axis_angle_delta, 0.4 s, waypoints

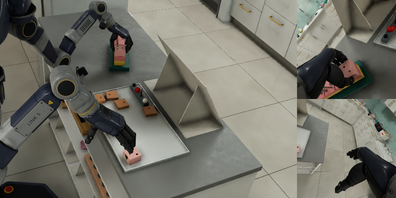R 468 -363 361, 0 0 -100, 100 0 0, 96, tips 15 -12 123, 21 106 124, 4 106 125, -13 107 122, -28 104 102. L 460 524 108, 0 -1 -100, -100 -4 0, 47, tips 15 -15 124, 21 -77 126, 4 -77 125, -13 -77 122, -28 -73 109. Base. Camera 505 -1142 1151, 6 78 -63, 100 0 9

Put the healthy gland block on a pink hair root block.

right position: 0.0 0.0 0.0; rotation: 0.17 -0.99 -0.01 0.1
left position: 0.0 0.0 -0.1; gripper: 4.7; thumb: 0.0 0.1 0.0; index: 0.0 -0.1 0.0; middle: 0.0 -0.1 0.0; ring: 0.0 -0.1 0.0; little: 0.0 -0.1 0.0
base: 0.0 0.0 0.0
